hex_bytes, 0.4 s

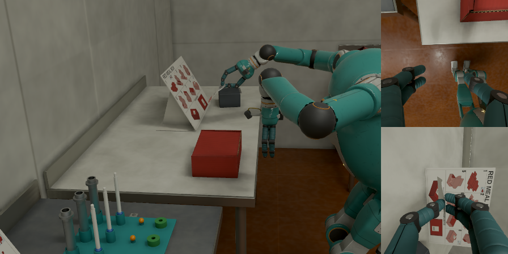R 130 543 1979, -81 58 6, -58 -81 6, 0, tips 0 -7 145, 12 8 146, -12 7 146. L 235 603 1377, 0 100 -1, 25 1 97, 68, tips 0 43 145, 12 -42 147, -12 -42 146. Base. Camera 1548, -2 35 94, 100 5 0

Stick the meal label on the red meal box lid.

D2390C9558127C1824FFF800800800800800800800800800800800800800800800766800800800800800800800800800800800800
